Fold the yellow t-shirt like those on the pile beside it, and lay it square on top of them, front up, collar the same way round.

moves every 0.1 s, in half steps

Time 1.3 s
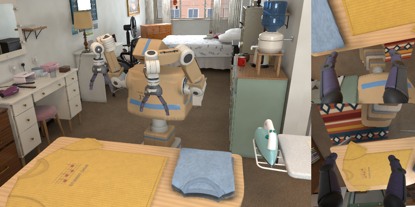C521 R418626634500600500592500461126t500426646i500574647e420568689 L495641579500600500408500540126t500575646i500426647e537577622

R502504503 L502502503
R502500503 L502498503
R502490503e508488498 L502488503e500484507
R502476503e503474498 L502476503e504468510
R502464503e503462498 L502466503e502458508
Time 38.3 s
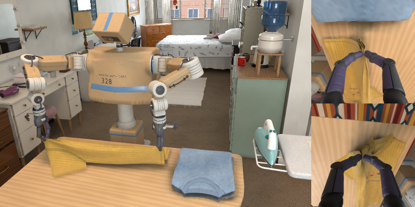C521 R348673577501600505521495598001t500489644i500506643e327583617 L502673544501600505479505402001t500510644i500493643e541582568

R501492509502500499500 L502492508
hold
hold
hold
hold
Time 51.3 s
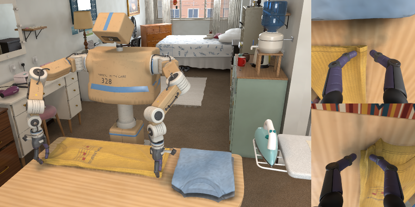C521 R346699564501600505521495598032t500475646i500524647e340599607 L499699529501600505479505402033t500525646i500476647e525599563

R503474501496500500500t500495500i500506500 L500476500t500505500i500494500
R506466501496500500500t500496500 L495468503497500502500
R510464501496500500500t500494500i500506500 L491462505497500502500t500505500i500494500
R514462503497500502500 L489460509496500500500t500504500
R517462504498500501500 L488464512496500500500i500497500
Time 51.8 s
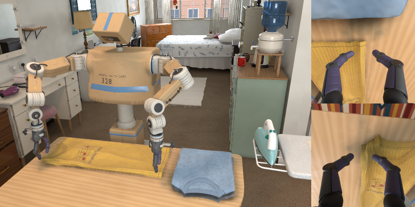C521 R347691564500600501521499598046t500468646i500531647e336592609 L498691529500600501479501402045t500531646i500469647e530593563

R515466505 L488466512
R510476505 L492476510
R507490503500500500500 L495490508
hold
hold
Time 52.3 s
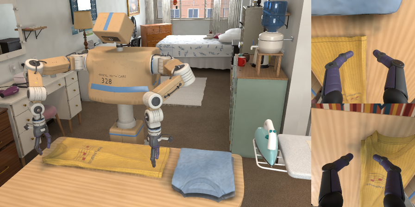C521 R350684564500600500521500598049t500467646i500533647e336589610 L495684531500600500479500402049t500533646i500467647e531589564

L501500502
R503500505500502500500t500495500i500505500 L498500504500502500500t500505500i500495500
R510500508500506500500 L493500504500506500500
R515498509500510500500 L487498506498510501500
R521498511500512500500 L482496509498512501500t500502500
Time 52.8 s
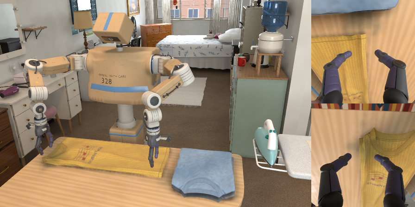C521 R352683565500600500527500596058t500462646i500537647e335589610 L493684532500600499473499404058t500538646i500463647e530589564

R527496514500516500500 L477496512497516499500
R532496518500520500500 L472496512496520500500i500499500
R537496522500524500500 L468494513496524500500
R542496523500526500500 L464494515496528500500
R547496523500528500500 L458496516496530500500
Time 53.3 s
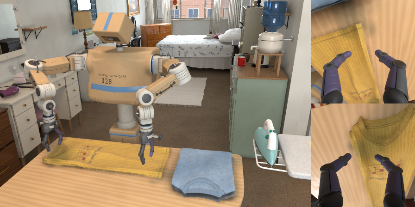C521 R362682570499600500546500589059t500462646i500537647e335589610 L484682535499600496453496412059t500539646i500462647e526587563

R553496526499530498500 L455496518494532501500
R556496529500534500500e515494491 L450496519493534500500e463486497
R556498529500534500500e524488485 L452496518494534499500
R557498528502534499500 L452498518494534499500
R558498526502534499500e523494484 L450498519493534500500
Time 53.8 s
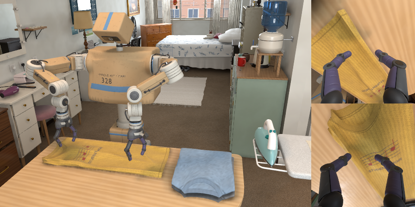C521 R378681577500600500572500569059t500462646i500537647e340588607 L471681539498600490427492432060t500539646i500462647e517585562

R557500528500532500500e527490483 L450498519493532500500
R556500529500532500500e532494483 L451500520494532499500
R557500528500532500500e529500482 L450500519493532497500
R556502527501530497500e533496485 L452502518493532497500
R557502528501530497500e542488484 L450502519493532497500
